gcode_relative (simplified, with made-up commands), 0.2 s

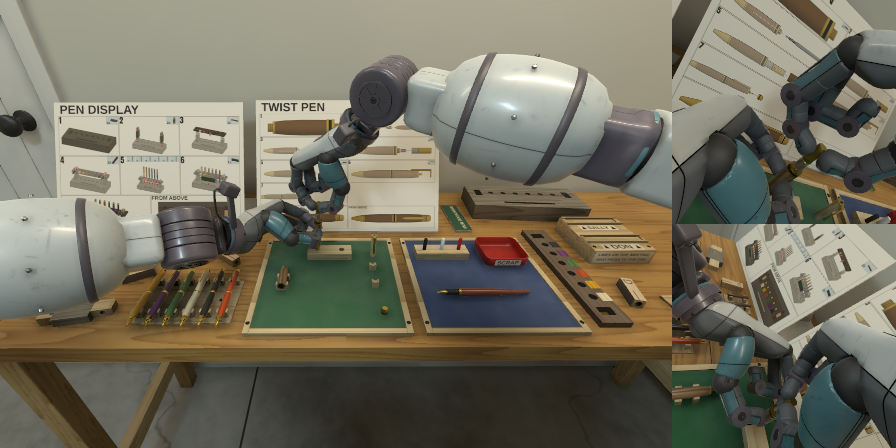R 808 35 109, -1 -1 -100, 61 79 -1, 0, tips 24 44 133, 27 70 136, 9 55 79. L 810 32 55, 8 -91 -40, -99 -12 9, 1, tips 25 -42 134, 27 -71 135, 9 -56 79. Base. Head 0 32. Camera 269 0 419, 84 0 -54, 0 -100 0

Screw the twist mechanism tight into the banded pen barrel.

T1 G91 G1 X0.1 Y-1.6 Z-0.2 A-0.2 B-0.1 C-16.3 S0.0
T1 M100 (index) 0.8 -1.1 -1.1
T2 G91 G1 X0.0 Y0.0 Z0.0 A0.0 B0.0 C0.0 S0.0
